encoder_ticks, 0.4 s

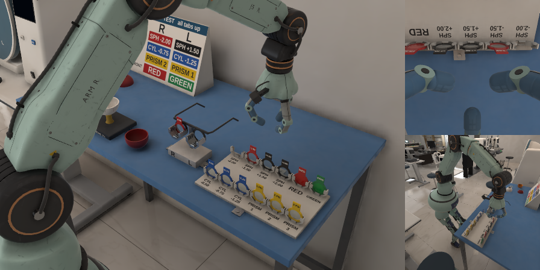R joints 22 30 83 4 60 -74, 508 -209 141, 0 1 -100, 64 77 1, 38, tips 0 -27 136, 23 13 136, -23 13 136. Torso joints 270. Base. Camera -292 -488 688, 70 42 -57, 50 -86 -2
2304,2386,2987,2096,2735,1202,38,0,-27,136,23,13,136,-23,13,136,270,0,0,2048

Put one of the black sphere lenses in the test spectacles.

2303,2386,2987,2096,2735,1203,142,0,-81,147,71,41,147,-71,41,146,270,0,0,2048
